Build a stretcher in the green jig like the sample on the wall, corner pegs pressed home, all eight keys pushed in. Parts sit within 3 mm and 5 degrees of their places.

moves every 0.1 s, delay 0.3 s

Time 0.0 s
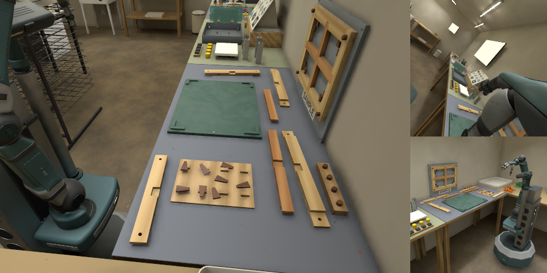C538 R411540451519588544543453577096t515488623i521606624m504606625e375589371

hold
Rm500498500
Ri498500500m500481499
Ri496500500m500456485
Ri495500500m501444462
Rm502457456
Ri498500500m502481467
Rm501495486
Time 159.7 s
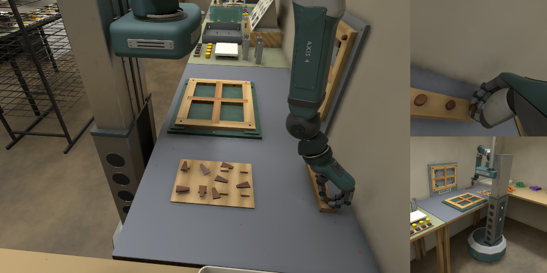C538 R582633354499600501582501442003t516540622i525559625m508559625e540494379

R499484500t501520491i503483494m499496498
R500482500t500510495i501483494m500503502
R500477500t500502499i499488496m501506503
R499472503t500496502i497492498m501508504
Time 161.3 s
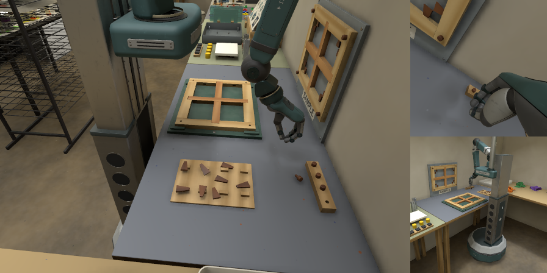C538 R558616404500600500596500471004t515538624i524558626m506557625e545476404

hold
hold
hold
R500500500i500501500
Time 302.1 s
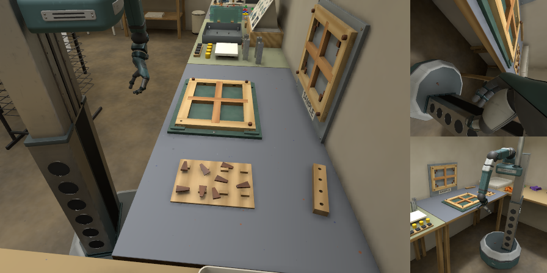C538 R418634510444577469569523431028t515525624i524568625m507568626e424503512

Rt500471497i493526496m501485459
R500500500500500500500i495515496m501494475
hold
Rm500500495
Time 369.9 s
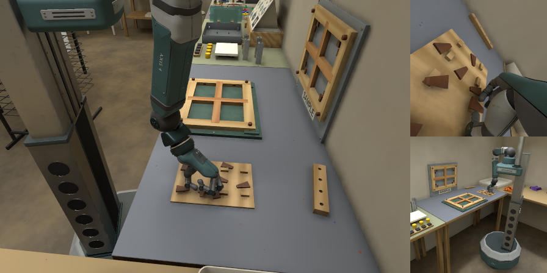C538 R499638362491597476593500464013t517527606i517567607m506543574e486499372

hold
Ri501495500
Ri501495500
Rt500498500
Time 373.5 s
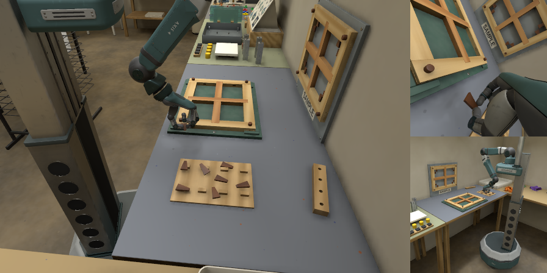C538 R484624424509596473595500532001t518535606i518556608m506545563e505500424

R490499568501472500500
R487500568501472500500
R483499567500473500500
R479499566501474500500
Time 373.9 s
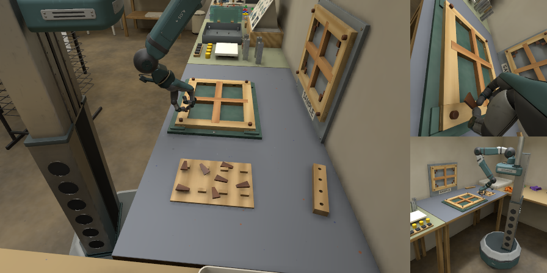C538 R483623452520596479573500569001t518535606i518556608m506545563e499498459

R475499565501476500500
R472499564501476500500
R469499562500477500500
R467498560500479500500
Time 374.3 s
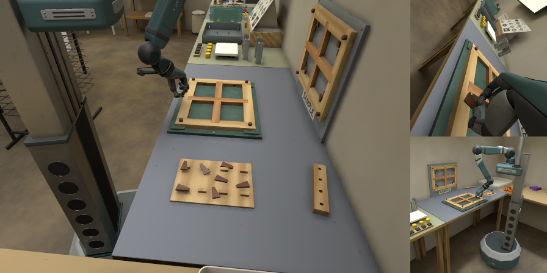C538 R476623479527596487542500591001t518535606i518556608m506545563e482493485

R464498559501480500500
R462498558501481500500
R461499557501483500500
R460498556501484500500
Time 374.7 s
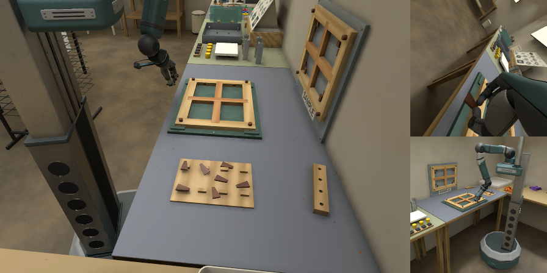C538 R464623505530595496512500599001t518535606i518556608m506545563e461487501

R458498554500485500500
R457498552500485500500
R456498551501486500500
R455497551501487500500
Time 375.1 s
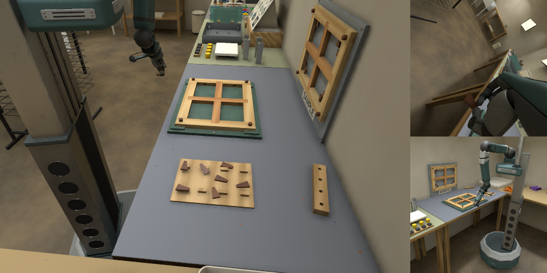C538 R449622529531595504487500599001t518535606i518556608m506545563e442483508

R455497550501488500500
R455497549501488499500
R456498549500489499500
R458498551500491500500
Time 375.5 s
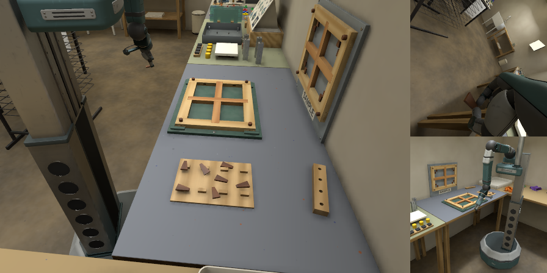C538 R431621551530595510469500595001t518535606i518556608m506545563e427482511

R461497553501493500500
R465497551501494500500
R474498543501495500500
R483499531501497500500
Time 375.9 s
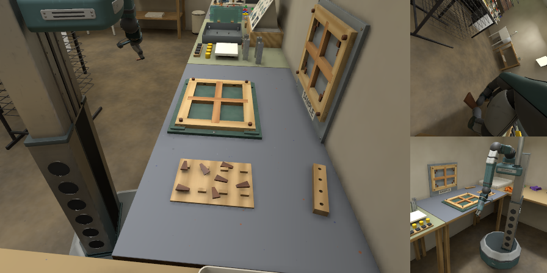C538 R415620574530594514456500590001t518535606i518556608m506545563e417487511

R491499516501498500500
R496499505
hold
hold
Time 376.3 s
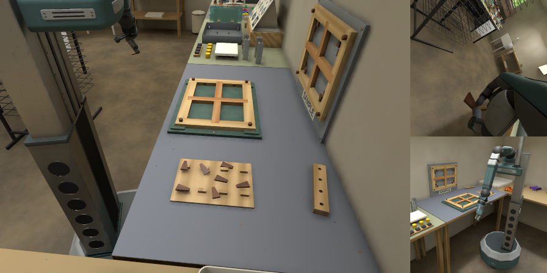C538 R407620588530594516451500587001t518535606i518556608m506545563e413493512

B500500499
B501500492
B503500477
R502499500 B505500460
B506500446
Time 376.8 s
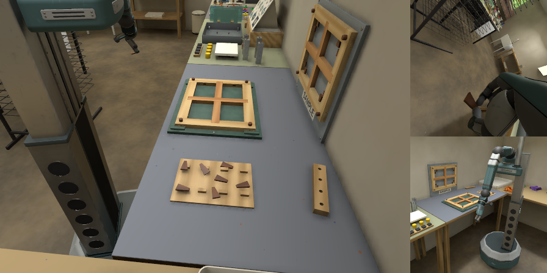C538 R407620588530594517451500587001t518535606i518556608m506545563e413493512

R502500500 B508500436
B509499429
R501500499 B509499427
B508499430
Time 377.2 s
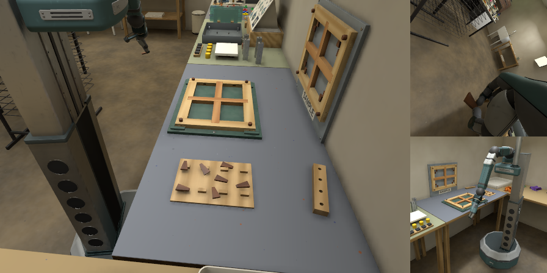C538 R430620587532594513462500593001t518535606i518556608m506545563e429493510

B508499437
R499499500500500500500 B507500447
R499499500 B505500460
R499500500 B503500476
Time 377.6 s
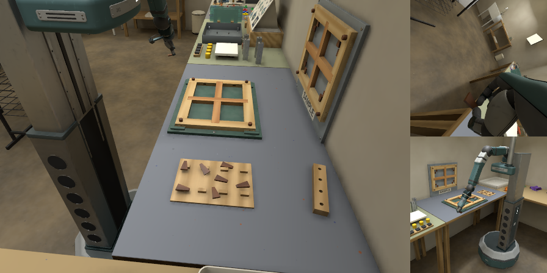C538 R463620580533594507480500598001t518535606i518556608m506545563e445493505

R498500500 B503500489
B507500488
Rt500505498i501493496 B515500472
R503500499 B524499453
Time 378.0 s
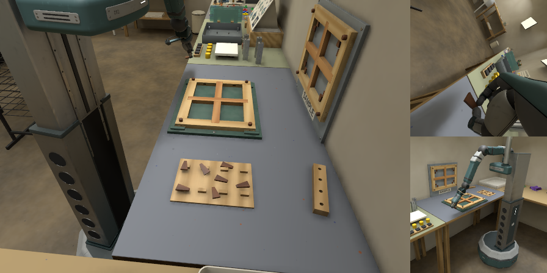C538 R484620572534594503492500600001t518535606i518556608m506545563e456493500

B530498438
R502500499 B533498431
B534498431
B532498435
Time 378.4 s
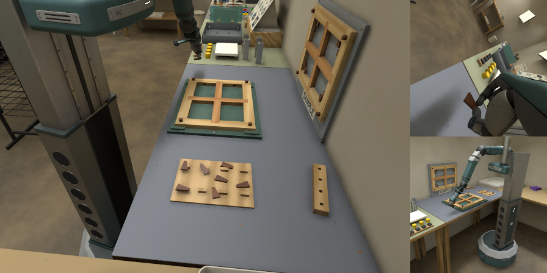C538 R504620563534594499502500600001t517534606i518556608m506545563e474493491

B528498443
B521499457
B512499476
R497499501
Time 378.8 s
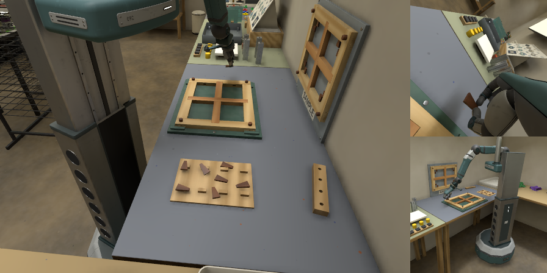C538 R543620538533594493521500598001t517534607i519556608m506545563e498493474

hold
hold
R501500499
hold
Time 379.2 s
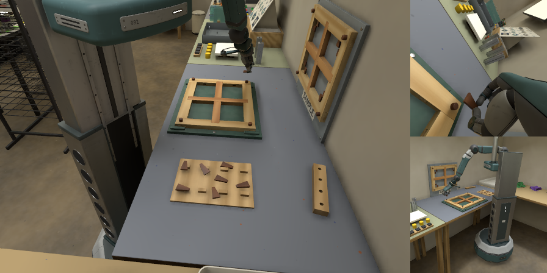C538 R554620528533594491527500596001t517534607i519556608m506545563e503493470

hold
R499508500
R499517499
R499519499
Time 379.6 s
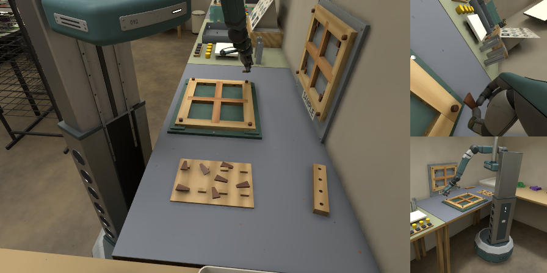C538 R553620528533594491527500596001t517534607i519556608m506545563e503493470

R499515500
R499508500
hold
R500500500
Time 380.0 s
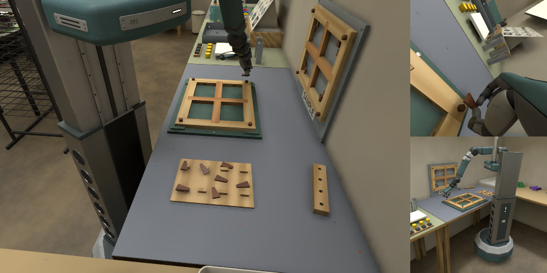C538 R553626528533594491527500596001t517534607i519556608m506545563e503500470

hold
R501500500
R503502499
R506504498499499499500
R505506498
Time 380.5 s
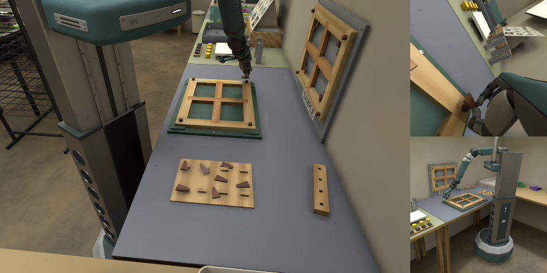C538 R553627528533594491527500596001t517534607i519556608m506545563e503501470

R502506499
R500504499
hold
R500500500
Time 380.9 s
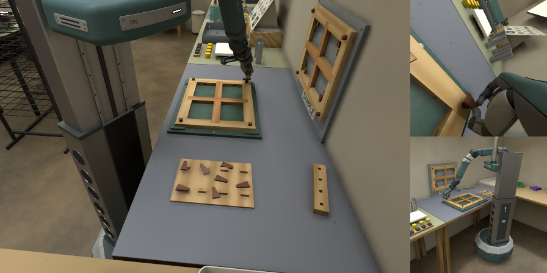C538 R555630528534594490526501597001t517534607i519556608m506545563e503503469

hold
Rt500504498i501495497
Rt500501499i500498499
Rt500499500i500501500
Rt500497500i500503500
Rt500494502i499506500
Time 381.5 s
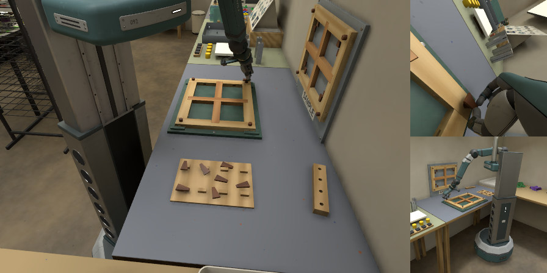C538 R555630528534594490526501597001t517534607i519556608m506545563e503504469

Rt499490500i498513500m500499505
Rt500493500m500500506
Rt500496499m500500506
Rm500500506
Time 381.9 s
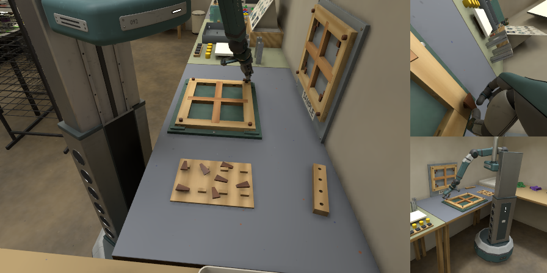C538 R555630528534594490526501597008t517530607i518560608m506545563e503504469

Rm500499505
R500499499m500499504
R499494498
R499489498
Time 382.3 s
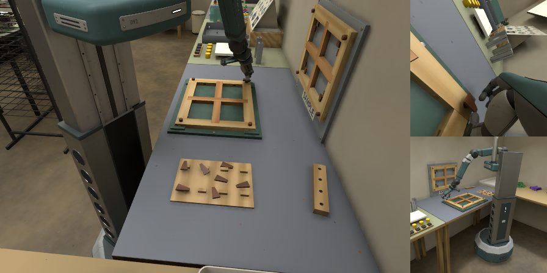C538 R555630528534594490526501597017t517524607i517570608m506544571e503504469

R500485499
R500485499
R500491500500500500500
R500497500
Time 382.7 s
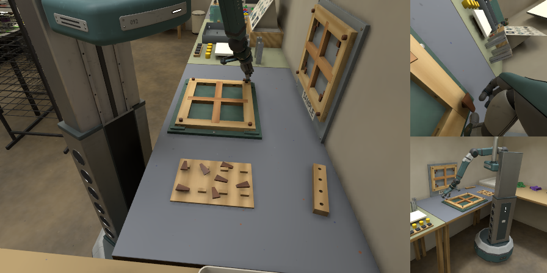C538 R554627527534594490526501597017t517524607i517570608m506543574e504500469

hold
hold
hold
Rt500498504i499503505
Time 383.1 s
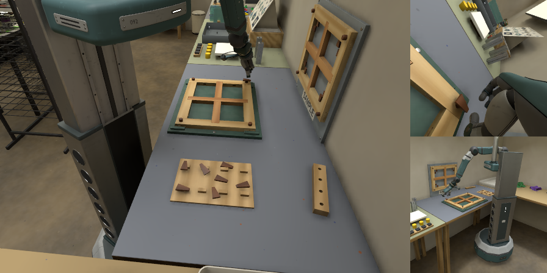C538 R555624527534594490526501597017t517524607i517570608m506543574e504497470

Rt501489513i498514514
Rt500475517i498527516
Rt499468512i500531509
Ri501520502
Rt498487500i501509499
Rt498494499
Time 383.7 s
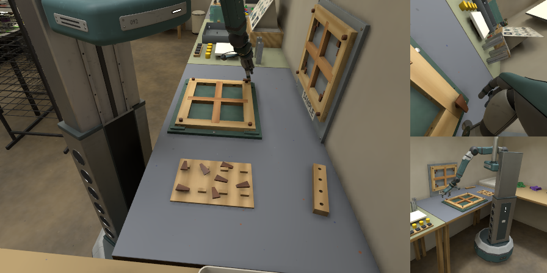C538 R555624527534594490526501597053t517502624i514597625m506543574e504497470

hold
R499500500501501500500t500509501i500495502
R496504501502504504500t500511501i500489501
R493509501502507507500t500515501i500489501
R494511501502507506500t500512500i500488500
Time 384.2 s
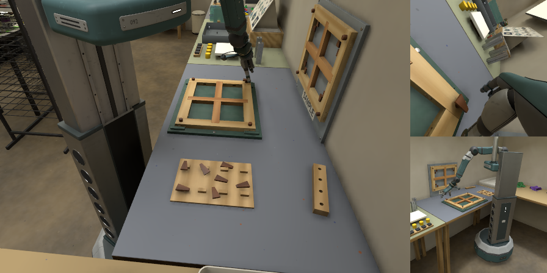C538 R555624527534594490526500597071t515488623i515606624m506543574e504497470

R495511501501504504500t500512500i500488500
R498506501501502502500t500513500i500487500
R499502500t500513500i500488500
Rt500511500i500488500
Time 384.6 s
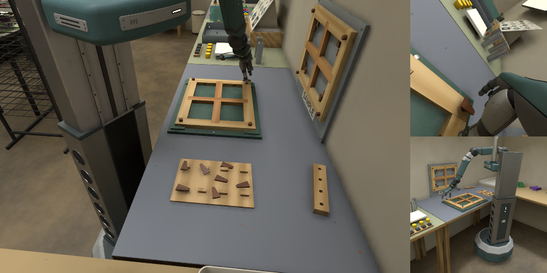C538 R552628528526596491534500594047t515505624i515591625m506543574e503501470

Rt500509500i500488500
Rt500508500i500490500
Rt500502500i500495500
Rt500503500i500497500
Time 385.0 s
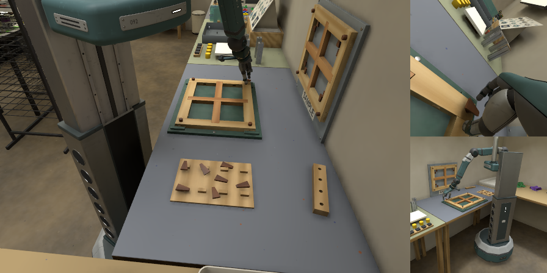C538 R552629528525596491535500594025t515519625i515575625m506543574e503501470

Ri500498500
Rt500504500i500495500
Rt500510500i500495500
Rt500505500i500495500
Rt500505500i500495500
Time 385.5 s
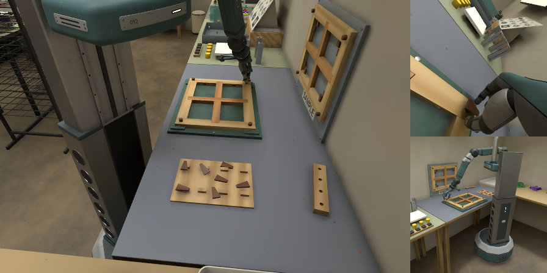C538 R552629528525596491535500594016t515525625i516568625m506543574e503501470

Ri500498499
Rt500506498i500494498m500500499
Rt500502499i500498499m500500501
Rt500505498i500495499m500500499
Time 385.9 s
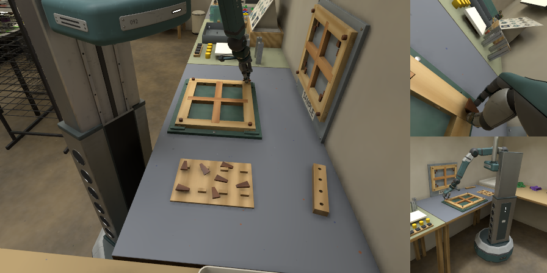C538 R552629528525596491535500594006t515531625i516561626m506543574e503501470

Rt500506498i501493498m500500497
hold
Rm500500497
Rm500500497
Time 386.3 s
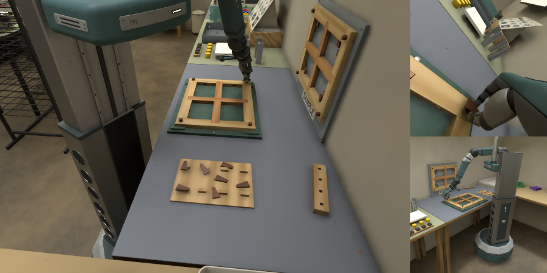C538 R552629528525596491535500594003t515534624i516560625m506543574e503501470

Rm500500497
Rt501506499m500500497
hold
R500495500m500500497
R500489500
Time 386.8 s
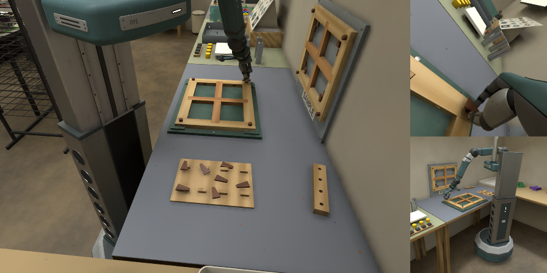C538 R552629528525596491535500594003t515534624i516559625m506544569e503501470

R500482499
R498479497500499499500m500500497
R487483486498493494500
R475492474497486489500
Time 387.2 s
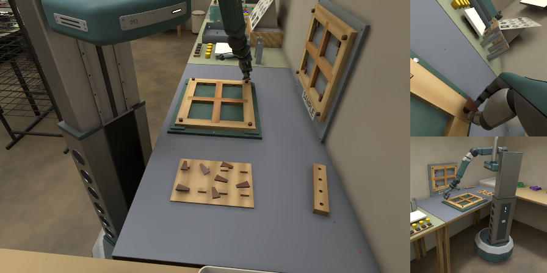C538 R551626528525596491535500594003t515534624i516559624m507544566e503497470

R470506467497484486500
R472519469497485486500
R482529480498490491500
R494532493
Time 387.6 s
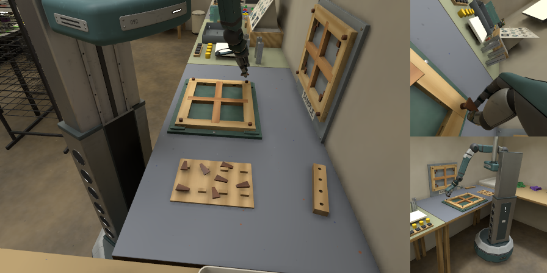C538 R545620521537593493523499597003t515534624i516559625m507544563e502489471

R499524499
R500513500
hold
R500501500
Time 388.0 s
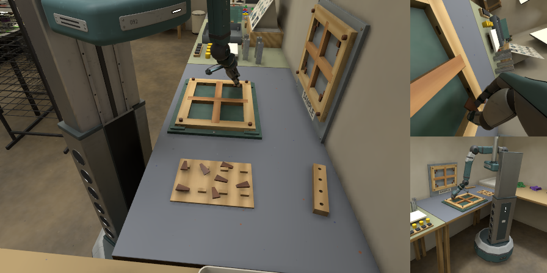C538 R539632514547588495511500599003t515534624i516559625m507544563e501499471

R500500500
hold
Rt500505499i501495499m500501500
Rt500503499i500496499m500501501
Rt500502499i500497499m500500502
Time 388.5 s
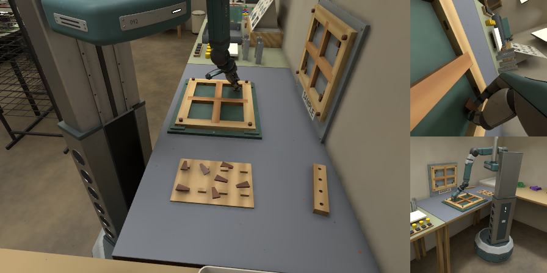C538 R539634514547588495511500599003t515534624i516559625m507544563e501500471

Rt500501500i500498500m500500503
Rm500499504
Rt500501500i500499500m500500504
Rm500500504
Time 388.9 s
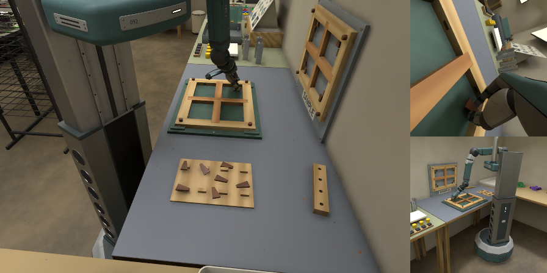C538 R539634514547588495511500599004t515533624i516559625m507544565e501500471

R501500500
R502501500t500501500m500500502
Ri500499500m500500502
R501501500
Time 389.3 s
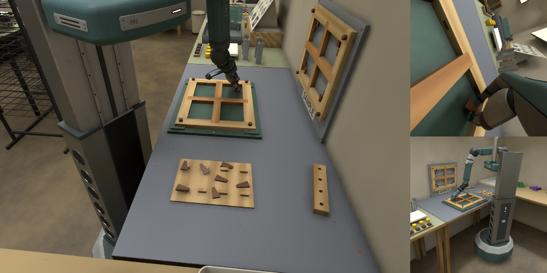C538 R539634514547588495511500599004t515533624i516560625m507544569e501500471

R501502500
Rt500502499i500498499
R501501499500500500500
Ri500498500m500500501
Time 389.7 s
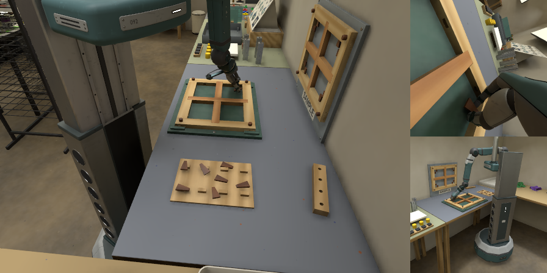C538 R540634515547588495511500599004t515532625i516560626m507544571e501501471

R502500500500500499500t500502500
R502500500
hold
Rt500502500
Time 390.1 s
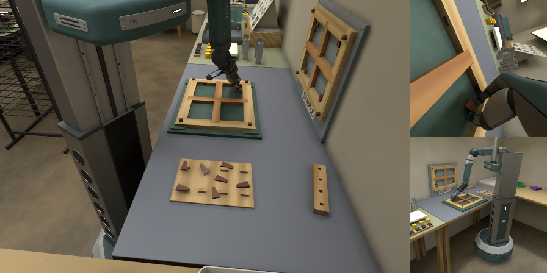C538 R540635514547588495511500599004t515533624i516559626m507544572e502501471

Ri500498500
hold
Ri500498499
R501500500
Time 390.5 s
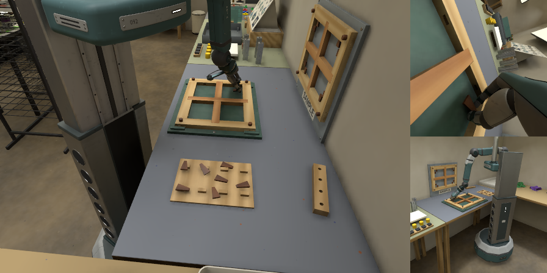C538 R541635514548588495511500599002t515534625i516559626m507544572e502501471

hold
R502500500
hold
R501500499
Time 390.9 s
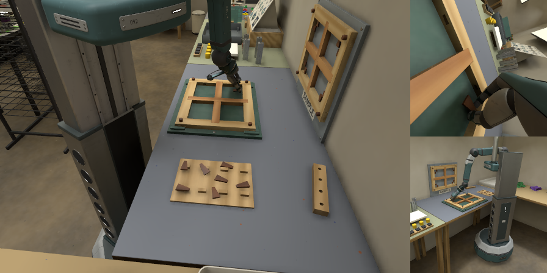C538 R541635514548588495511500599002t515534625i516558625m507544572e502501471

R501500499
hold
hold
hold
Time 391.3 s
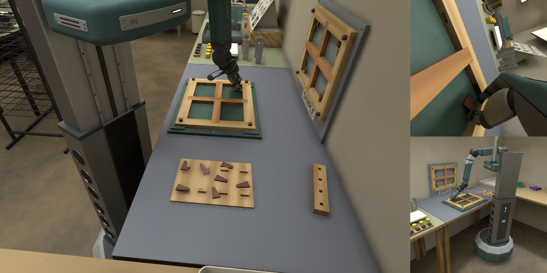C538 R541635514548588495511500599002t515534625i516558625m507544572e502501471

R501500500
hold
R501499500
R502500500
hold
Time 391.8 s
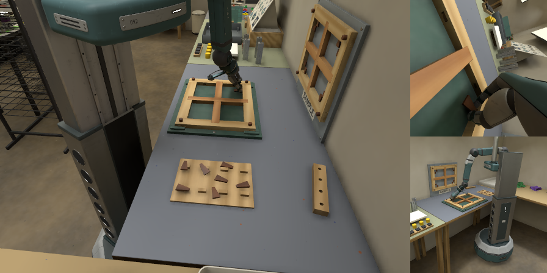C538 R542635514548588494512500599002t515534625i516558625m507544572e502501471

R501500500500500500500
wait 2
Rt500501500i500499500
Rt500501500i500501500
Rt500498500i500502500
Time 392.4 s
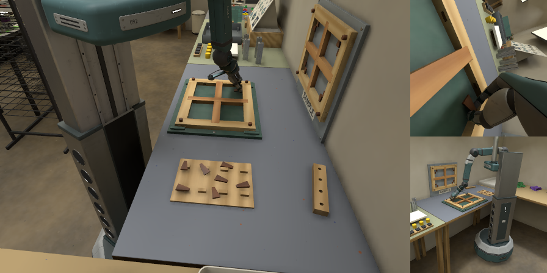C538 R542635514548588494512500599002t516534625i516558625m507544572e502501471

Rt500495500i499505500
Rt499492500i499508500
Rt499492499i499509500m500500501
Rt499493500i499510501m500500502
Ri499508501
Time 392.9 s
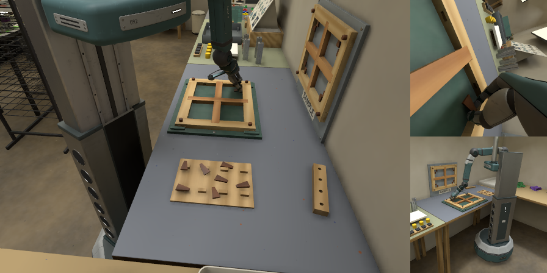C538 R542635514548588494512500599005t516532625i516559625m507544572e502501470

R501497500t499499500i499507501
R500491500t500503500i500503501
R499486500498498500500i499500500m499500499
R499484501494495499500t500503500i500498500
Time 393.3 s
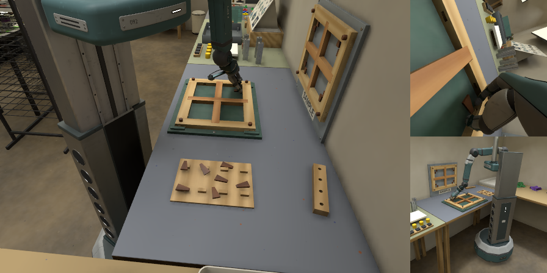C538 R542635514548588494512500599016t515524624i516567625m507544574e502501471

R498488501488489497500
R497493502482483496500
R496497501479479496500t500499500i500499500m500500501
R496498501479477497500
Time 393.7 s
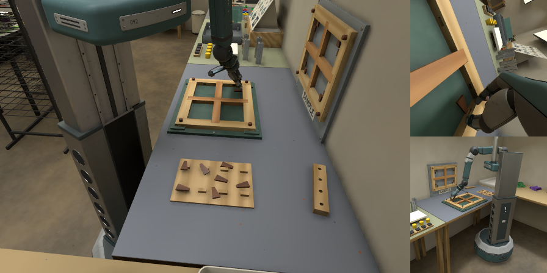C538 R541629514549587492506506600013t515528624i515568625m506544573e502494471

R497498501479476498500
R497497501480476499500
R497497500481475500500
R496497500482474501500
